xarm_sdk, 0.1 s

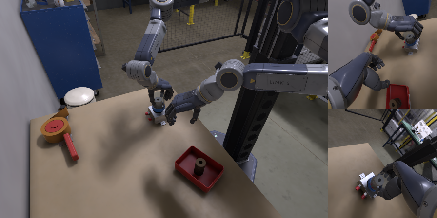R 441 -9 895, 0 -1 -100, -85 -53 0, 48, tips 15 18 124, 22 81 126, 4 80 125, -12 73 122, -27 75 109. L 420 211 975, 0 -1 -100, -83 56 -1, 47, tips 15 -16 124, 21 -78 125, 4 -78 125, -12 -79 122, -28 -81 109. Base. Camera 648 656 1471, -25 -70 -67, -94 33 1
right.set_servo_cartesian([440.7, -8.7, 895.4, 179.9, -0.5, -58.1])
right.set_gripper_position(421)
right.move_thumb(14.6, 18.1, 124.1)
right.move_index(21.6, 81.0, 125.7)
right.move_middle(3.5, 80.2, 125.4)
right.move_ring(-12.4, 73.2, 121.9)
right.move_little(-27.4, 75.3, 109.3)
left.set_servo_cartesian([420.1, 210.8, 974.6, -179.7, -0.2, -124.2])
left.set_gripper_position(416)
left.move_thumb(15.5, -16.1, 124.2)
left.move_index(21.4, -78.4, 125.4)
left.move_middle(4.3, -77.8, 124.9)
left.move_ring(-12.2, -78.6, 121.7)
left.move_little(-27.5, -80.5, 109.4)
base.move(0.0, 0.0, 0.0)

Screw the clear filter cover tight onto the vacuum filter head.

right.set_servo_cartesian([440.4, -9.5, 895.7, 179.9, -0.5, -58.1])
right.set_gripper_position(292)
right.move_thumb(20.6, 58.1, 110.1)
right.move_index(19.9, 55.4, 120.6)
right.move_middle(4.6, 65.3, 122.0)
right.move_ring(-12.4, 73.5, 121.9)
right.move_little(-27.3, 75.7, 109.3)
left.set_servo_cartesian([420.1, 209.9, 974.2, -179.7, -0.2, -124.2])
left.set_gripper_position(417)
left.move_index(21.4, -78.2, 125.4)
left.move_middle(4.3, -78.0, 124.9)
left.move_ring(-12.1, -77.9, 121.7)
left.move_little(-27.5, -80.7, 109.3)
